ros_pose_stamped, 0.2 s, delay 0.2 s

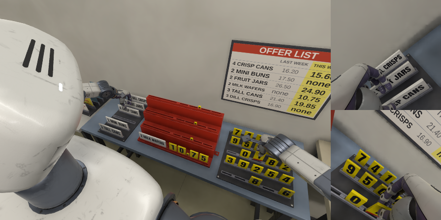R 581 -350 884, 4 0 -100, 100 0 4, 3, tips 15 36 125, 24 52 126, 6 55 125, -10 40 63, -22 39 57. L 631 414 887, 4 0 -100, -100 1 -4, 26, tips 15 -27 124, 24 -68 125, 6 -68 125, -10 -40 66, -21 -39 60. Base. Camera 25 -206 1571, 64 37 -67, 44 -90 -8
right_pose: {position: {x: 0.5815, y: -0.3504, z: 0.8836}, orientation: {x: 0.708, y: 0.706, z: 0.014, w: 0.012}}
right_gripper: {position: 0.0026}
right_thumb: {thumb_x: 0.0147, thumb_y: 0.0360, thumb_z: 0.1245}
right_index: {index_x: 0.0241, index_y: 0.0523, index_z: 0.1257}
right_middle: {middle_x: 0.0061, middle_y: 0.0547, middle_z: 0.1253}
right_ring: {ring_x: -0.0101, ring_y: 0.0402, ring_z: 0.0632}
right_little: {little_x: -0.0216, little_y: 0.0392, little_z: 0.0570}
left_pose: {position: {x: 0.6312, y: 0.4139, z: 0.8870}, orientation: {x: -0.704, y: 0.710, z: -0.012, w: 0.014}}
left_gripper: {position: 0.0261}
left_thumb: {thumb_x: 0.0146, thumb_y: -0.0265, thumb_z: 0.1245}
left_index: {index_x: 0.0240, index_y: -0.0676, index_z: 0.1254}
left_middle: {middle_x: 0.0058, middle_y: -0.0677, middle_z: 0.1253}
left_ring: {ring_x: -0.0096, ring_y: -0.0400, ring_z: 0.0659}
left_little: {little_x: -0.0213, little_y: -0.0386, little_z: 0.0597}
base: {forward: 0.0000, left: 0.0000, turn_left: 0.000}

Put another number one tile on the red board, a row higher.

right_pose: {position: {x: 0.5747, y: -0.3186, z: 0.9352}, orientation: {x: 0.708, y: 0.706, z: 0.015, w: 0.013}}
right_gripper: {position: 0.0000}
right_thumb: {thumb_x: 0.0153, thumb_y: 0.0425, thumb_z: 0.1228}
right_index: {index_x: 0.0232, index_y: 0.0483, index_z: 0.1245}
right_middle: {middle_x: 0.0060, middle_y: 0.0524, middle_z: 0.1246}
right_ring: {ring_x: -0.0101, ring_y: 0.0402, ring_z: 0.0602}
right_little: {little_x: -0.0206, little_y: 0.0402, little_z: 0.0550}
left_pose: {position: {x: 0.6310, y: 0.4140, z: 0.8872}, orientation: {x: -0.704, y: 0.710, z: -0.012, w: 0.014}}
left_gripper: {position: 0.0262}
left_thumb: {thumb_x: 0.0146, thumb_y: -0.0261, thumb_z: 0.1244}
left_index: {index_x: 0.0237, index_y: -0.0685, index_z: 0.1255}
left_middle: {middle_x: 0.0058, middle_y: -0.0681, middle_z: 0.1253}
left_ring: {ring_x: -0.0096, ring_y: -0.0402, ring_z: 0.0653}
left_little: {little_x: -0.0211, little_y: -0.0386, little_z: 0.0597}
